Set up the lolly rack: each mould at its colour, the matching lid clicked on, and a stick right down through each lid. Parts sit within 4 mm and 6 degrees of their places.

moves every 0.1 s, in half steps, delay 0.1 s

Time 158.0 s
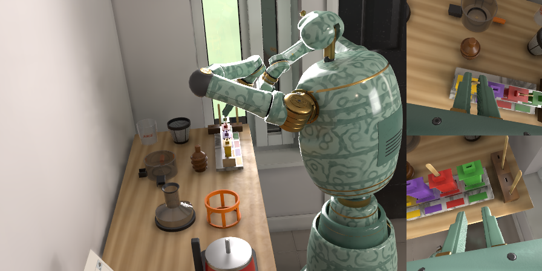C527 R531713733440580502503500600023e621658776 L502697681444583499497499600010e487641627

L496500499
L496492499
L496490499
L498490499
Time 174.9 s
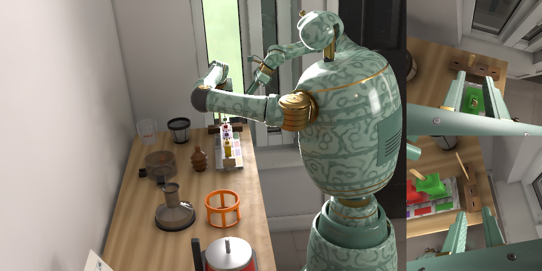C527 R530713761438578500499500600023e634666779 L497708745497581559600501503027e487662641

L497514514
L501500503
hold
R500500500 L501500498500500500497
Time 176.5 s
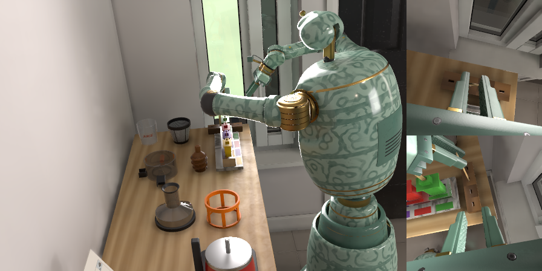C527 R530713761438578500499500600023e634666779 L496725759500582557600499501009e494673656

hold
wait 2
L501462498
L499426497500498500500
L500418496500486500500
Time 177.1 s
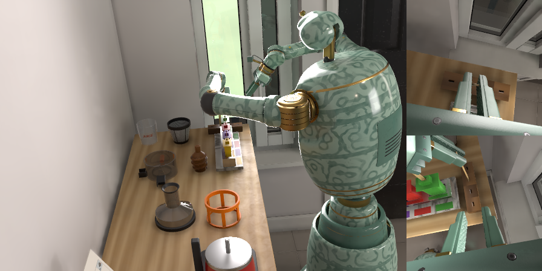C527 R530713761438578500499500600023e634666779 L496722760500582557600499501009e494671656

L502430494500472500500
L505436493500466500500
L509436488500464500500
L513438484500464500500
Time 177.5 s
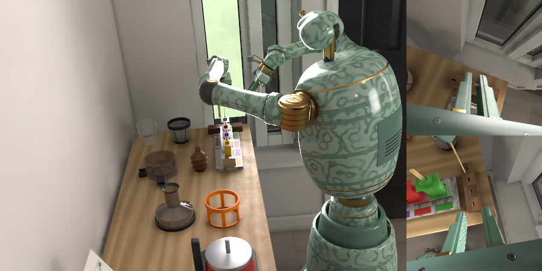C527 R530713761438578500499500600023e634666779 L496705758490582556598499519009e494660656

L516442481500464500500
L520444476499464502500
L522448472497464501500
L523450468498462499500
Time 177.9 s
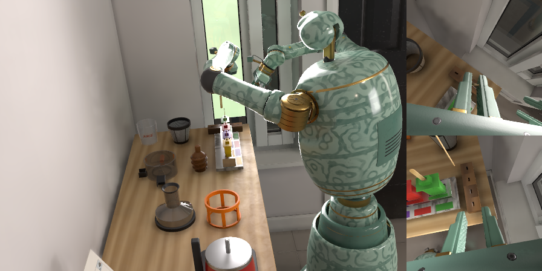C527 R530713761438578500499500600023e634666779 L499692754474582552589499545009e497649656

L525452465498462499500
L525456458500464500500e524448499
L525462454500464500500e526446495
L524468449498464499500e523454492
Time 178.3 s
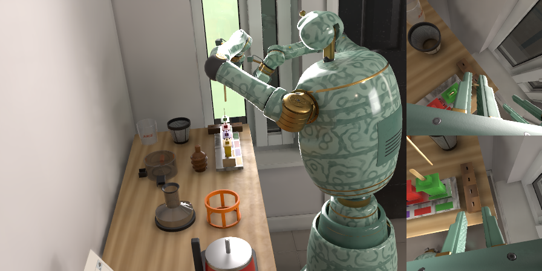C527 R530713761438578500499500600023e634666779 L505682746461582542573499569009e501638656

L525472443498464499500
L520484439498462499500
L517490436498462499500
L514500432498464499500
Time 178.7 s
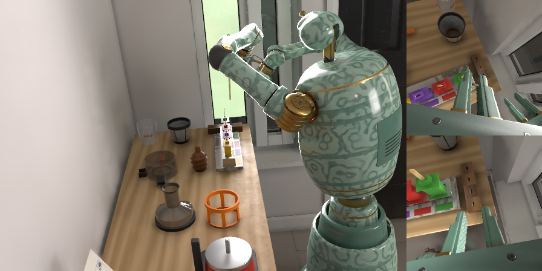C527 R530713761438578500499500600023e634666779 L510676734451582529550499586009e506629653

L507510432498464499500
L500518434498464499500
L495526436499464497500
L494534440499464497500
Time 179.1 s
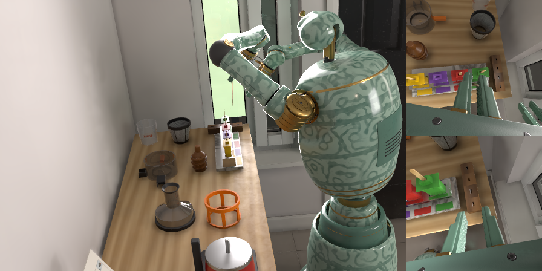C527 R530713761438578500499500600023e634666779 L511678720445582515525499597009e506625650

L489540446498466499500
L483548457498476499500
L480552469498486499500
L488534482
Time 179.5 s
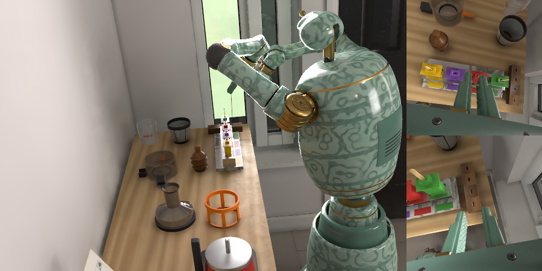C527 R530713761438578500499500600023e634666779 L508688707444583500500500600009e501629647

hold
hold
hold
L479502477501498498500
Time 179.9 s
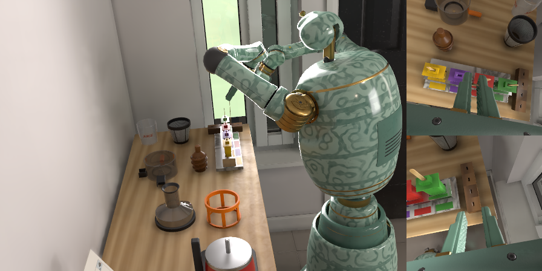C527 R530713761438578500499500600023e634666779 L507691706444583499498500600009e501630647

L461506457501498496500
L468512462
L485518479501500498500
L497512492
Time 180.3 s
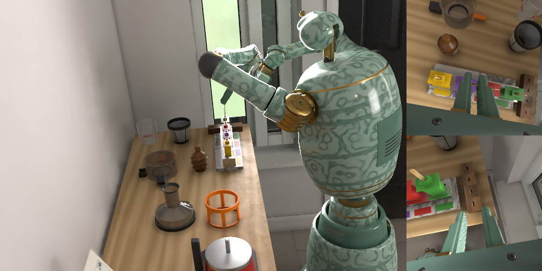C527 R530713761438578500499500600023e634666779 L501693700445584499498499600009e496631640

L501504498
hold
hold
L500502500
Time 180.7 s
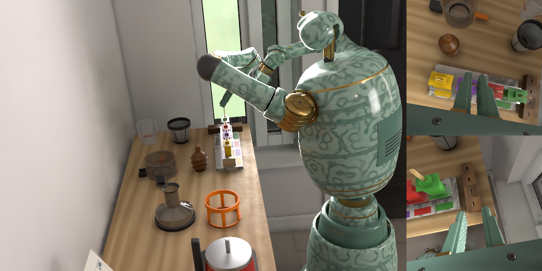C527 R530713761438578500499500600023e634666779 L501695699446584499498499600009e495632639

L500508500
L501512498
L503514499
hold
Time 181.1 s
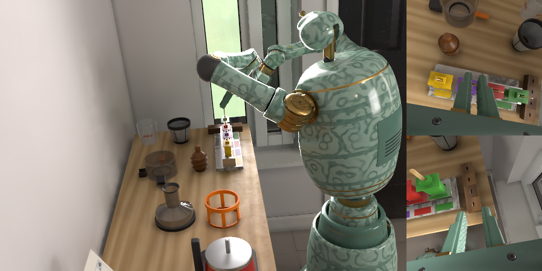C527 R530713761438578500499500600023e634666779 L501697699446584499498499600009e495633639

L501502498
hold
hold
L501530498
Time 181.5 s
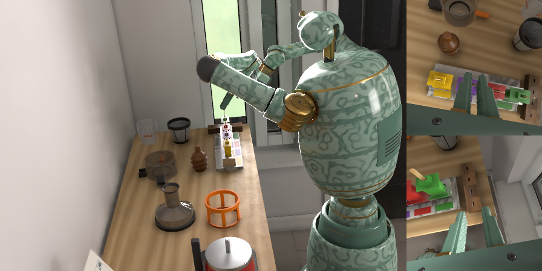C527 R530713761438578500499500600023e634666779 L501698699446584499498499600009e495634640

L503560499
L502574501
L502574501
L503560499
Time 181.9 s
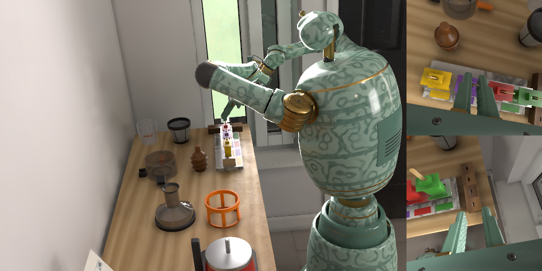C527 R530713761438578500499500600023e634666779 L501711699445584499497500600009e493640643

L501544496
L501530498
L503522499
hold
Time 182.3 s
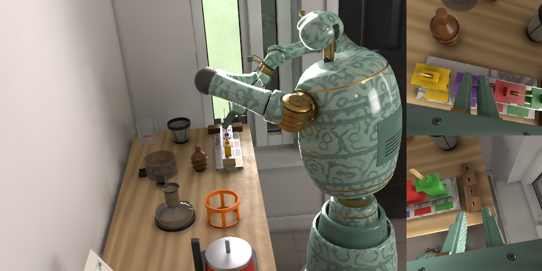C527 R530713761438578500499500600023e634666779 L501720699445584499497499600009e491647645

L501502498
hold
hold
L500500500
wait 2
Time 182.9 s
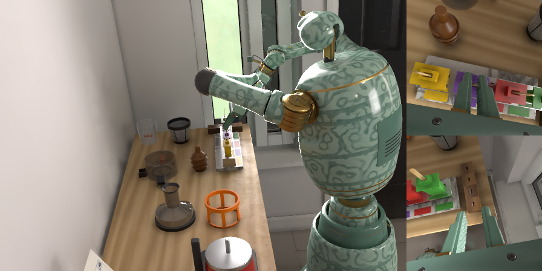C527 R530713761438578500499500600023e634666779 L501721699445584499497499600009e491648646

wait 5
L500498500500500500514
hold
hold
hold
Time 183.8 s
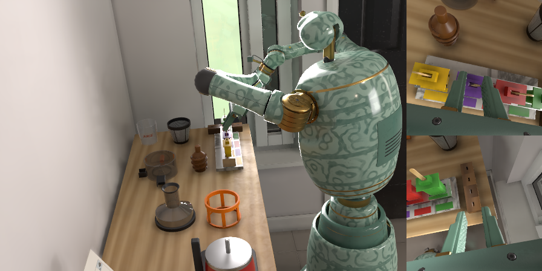C527 R530713761438578500499500600023e634666779 L501721699445584499497499600023e491648646

L503492499
L512462498
L524432499
L549422500
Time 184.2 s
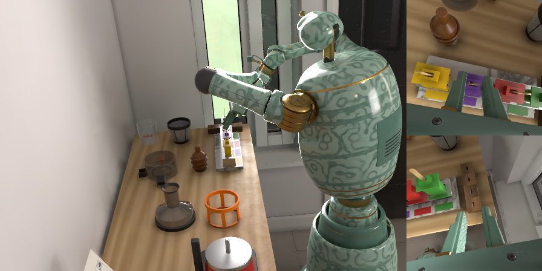C527 R530713761438578500499500600023e634666779 L502717699445584499497499600023e492646645

L568428501
L568440503497498501500
L556452500498498499537
L530474499
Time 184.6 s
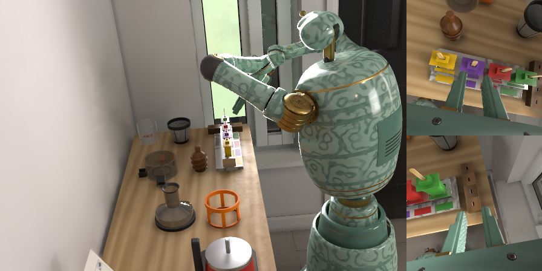C527 R530713761438578500499500600023e634666779 L514702699445584499497500600023e498635649

L509492499500500500500
hold
hold
hold
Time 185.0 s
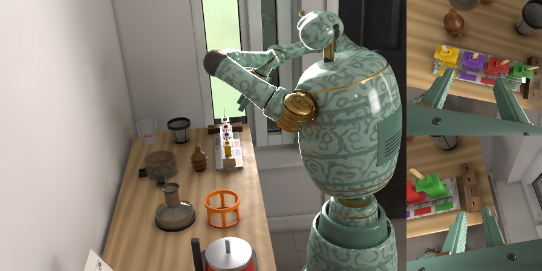C527 R530713761438578500499500600023e634666779 L518699699445584498497500600060e501633650

hold
hold
hold
hold
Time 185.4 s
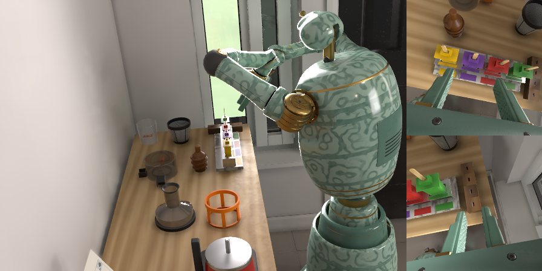C527 R530713761438578500499500600023e634666779 L518699699445584498497500600060e501633650

hold
hold
hold
hold
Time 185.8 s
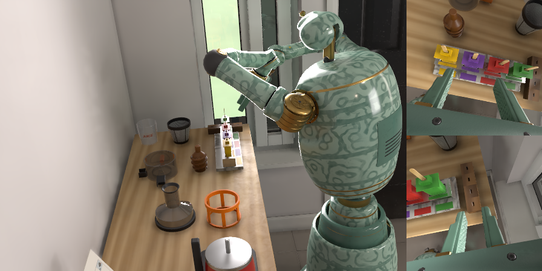C527 R530713761438578500499500600023e634666779 L518699699445584498497500600060e501633650

done
